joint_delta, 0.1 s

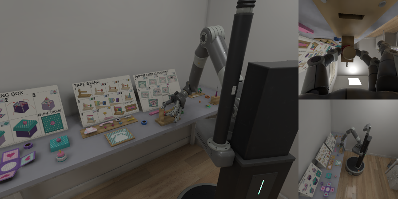R joints -19 32 -11 124 40 89 87, 382 285 75, -38 78 -49, -90 -43 1, 35, tips 0 -32 176, 30 94 177, 0 26 178, -30 94 177. Torso joints 656. Base. Camera -572 516 583, 91 -12 -39, -13 -99 -1

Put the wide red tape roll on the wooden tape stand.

R500499500500500500500485t500503500i500501499m500495499r500501500
